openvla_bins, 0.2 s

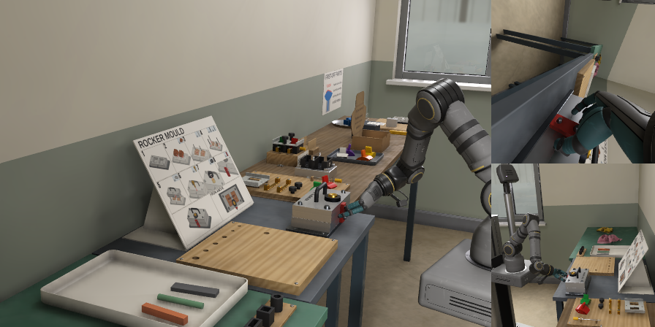R 277 135 1655, -76 44 47, -42 22 -88, 32, tips 13 10 105, 13 72 105, 6 37 61. Base. Camera 557, 2 -97 -25

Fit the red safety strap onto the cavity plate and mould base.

128 128 128 128 128 128 51 128 141 126 129 119 127 128 129 126 128 128 128
